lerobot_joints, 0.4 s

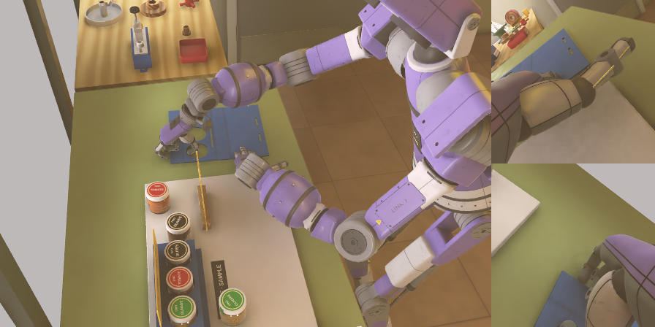R joints 63 30 -38 73 32 -67 24, 609 -236 1, -13 0 -99, 99 -2 -13, 31, tips 16 16 107, 16 79 108, 6 44 75, -10 40 66. L joints 54 6 -50 82 58 -66 -48, 420 -127 -20, 2 -12 -99, 2 99 -12, 73, tips 109 -60 58, 27 -140 102, 4 -156 99, -15 -140 103. Torso joints 457. Base. Camera 584 834 1069, -11 -69 -72, -99 15 1
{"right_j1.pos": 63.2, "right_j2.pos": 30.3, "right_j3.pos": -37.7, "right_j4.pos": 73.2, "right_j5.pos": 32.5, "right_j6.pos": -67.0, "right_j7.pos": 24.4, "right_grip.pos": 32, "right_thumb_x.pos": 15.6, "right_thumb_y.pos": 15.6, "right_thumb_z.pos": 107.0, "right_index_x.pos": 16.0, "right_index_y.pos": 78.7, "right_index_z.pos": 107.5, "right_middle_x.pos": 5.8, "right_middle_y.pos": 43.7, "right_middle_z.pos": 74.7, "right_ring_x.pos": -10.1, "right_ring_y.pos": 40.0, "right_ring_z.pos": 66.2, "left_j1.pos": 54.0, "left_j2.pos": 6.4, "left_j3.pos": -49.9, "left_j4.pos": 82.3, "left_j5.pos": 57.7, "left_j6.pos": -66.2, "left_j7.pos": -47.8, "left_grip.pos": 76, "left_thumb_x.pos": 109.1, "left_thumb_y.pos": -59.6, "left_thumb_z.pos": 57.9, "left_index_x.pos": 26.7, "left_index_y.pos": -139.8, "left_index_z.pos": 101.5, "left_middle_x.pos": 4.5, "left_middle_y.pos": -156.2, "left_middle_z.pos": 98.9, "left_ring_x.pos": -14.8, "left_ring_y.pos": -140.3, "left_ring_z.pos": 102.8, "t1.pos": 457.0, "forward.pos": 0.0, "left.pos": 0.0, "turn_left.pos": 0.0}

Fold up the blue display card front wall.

{"right_j1.pos": 63.8, "right_j2.pos": 30.3, "right_j3.pos": -37.6, "right_j4.pos": 73.1, "right_j5.pos": 33.6, "right_j6.pos": -68.6, "right_j7.pos": 24.0, "right_grip.pos": 31, "right_thumb_x.pos": 15.5, "right_thumb_y.pos": 15.3, "right_thumb_z.pos": 106.7, "right_index_x.pos": 15.5, "right_index_y.pos": 78.4, "right_index_z.pos": 107.3, "right_middle_x.pos": 5.8, "right_middle_y.pos": 43.0, "right_middle_z.pos": 74.2, "right_ring_x.pos": -10.3, "right_ring_y.pos": 40.0, "right_ring_z.pos": 65.7, "left_j1.pos": 55.4, "left_j2.pos": 5.2, "left_j3.pos": -51.6, "left_j4.pos": 79.4, "left_j5.pos": 54.6, "left_j6.pos": -68.3, "left_j7.pos": -45.1, "left_grip.pos": 61, "left_thumb_x.pos": 109.1, "left_thumb_y.pos": -59.6, "left_thumb_z.pos": 57.9, "left_index_x.pos": 22.7, "left_index_y.pos": -127.1, "left_index_z.pos": 112.8, "left_middle_x.pos": 3.9, "left_middle_y.pos": -155.8, "left_middle_z.pos": 98.9, "left_ring_x.pos": -16.3, "left_ring_y.pos": -128.4, "left_ring_z.pos": 112.7, "t1.pos": 456.4, "forward.pos": -0.1, "left.pos": -0.1, "turn_left.pos": 0.0}
